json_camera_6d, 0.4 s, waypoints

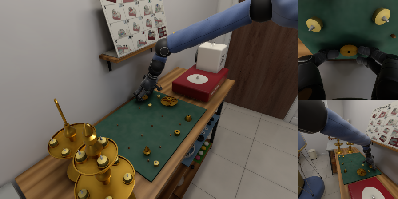R -35 -18 1035, -30 63 72, -66 41 -63, 48, tips 0 -36 159, 15 35 160, -15 34 160. Base. Camera 1373, -5 -82 -57
{"arm": {"position": [-0.035, -0.018, 1.035], "rotation": [0.691, 0.662, -0.290, -0.659, 0.411, -0.630], "gripper": 0.048, "thumb": [0.000, -0.036, 0.159], "index": [0.015, 0.035, 0.160], "middle": [-0.015, 0.034, 0.160]}, "base": [0.000, 0.000, 0.000]}

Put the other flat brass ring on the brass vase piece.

{"arm": {"position": [-0.035, -0.018, 1.035], "rotation": [0.692, 0.660, -0.291, -0.658, 0.412, -0.631], "gripper": 0.031, "thumb": [0.000, -0.027, 0.158], "index": [0.015, 0.032, 0.160], "middle": [-0.015, 0.025, 0.160]}, "base": [0.000, 0.000, 0.000]}
